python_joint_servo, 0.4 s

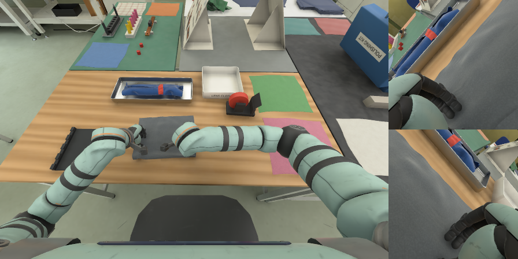R joints 59 21 -71 112 61 -125 133, 403 25 833, 0 0 -100, 100 0 0, 24, tips 13 21 105, 18 58 105, 3 57 105. L joints 11 38 -23 134 48 -108 78, 391 207 832, 0 0 -100, -100 0 0, 25, tips 13 -20 105, 18 -58 105, 3 -58 105. Torso joints 239. Base. Head 0 52. Camera 132 1 1349, 51 0 -86, 0 -100 0
right.servo_j([1.029, 0.366, -1.247, 1.956, 1.073, -2.183, 2.329])
right.gripper.move(0.024)
right.move_thumb(0.013, 0.021, 0.105)
right.move_index(0.018, 0.058, 0.105)
right.move_middle(0.003, 0.057, 0.105)
left.servo_j([0.198, 0.655, -0.407, 2.345, 0.830, -1.881, 1.354])
left.gripper.move(0.025)
left.move_thumb(0.013, -0.020, 0.105)
left.move_index(0.018, -0.058, 0.105)
left.move_middle(0.003, -0.058, 0.105)
torso.move(0.239)
base.move(0.000, 0.000, 0.000)
head.move(-0.001, 0.900)

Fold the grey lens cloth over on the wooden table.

right.servo_j([1.033, 0.364, -1.245, 1.946, 1.069, -2.171, 2.319])
right.gripper.move(0.008)
right.move_thumb(0.013, 0.029, 0.105)
right.move_index(0.018, 0.049, 0.105)
right.move_middle(0.003, 0.049, 0.105)
left.servo_j([0.201, 0.656, -0.407, 2.336, 0.828, -1.871, 1.349])
left.gripper.move(0.011)
left.move_thumb(0.012, -0.029, 0.104)
left.move_index(0.018, -0.052, 0.105)
left.move_middle(0.003, -0.051, 0.105)
